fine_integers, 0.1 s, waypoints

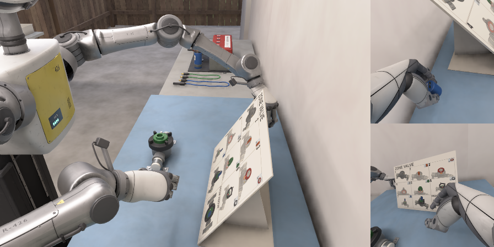R 474 -231 151, 13 75 -64, 99 -17 0, 16, tips 15 28 134, 17 74 135, 7 47 80, -11 44 71. L 821 164 73, 0 0 -100, -63 78 0, 24, tips 15 -31 134, 26 -71 135, 7 -71 135, -11 -45 61. Base. Camera 551 -757 637, -3 85 -52, 100 2 -2
47424,-23126,15097,-18665,-15742,-8678,1640,1480,2773,13416,1678,7352,13550,713,4713,8004,-1073,4355,7150,82054,16386,7258,-10463,29603,-3,2413,1532,-3051,13352,2575,-7091,13522,706,-7077,13462,-1077,-4493,6135,0,0,0

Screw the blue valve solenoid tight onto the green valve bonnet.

47374,-23166,15114,-18672,-15754,-8681,1715,1498,2835,13415,1671,7268,13545,708,4710,7979,-1071,4355,7159,81936,16383,7761,-10461,29575,-39,955,1598,-4736,12871,2426,-6100,13219,670,-6408,13217,-1076,-4638,6042,9,35,5
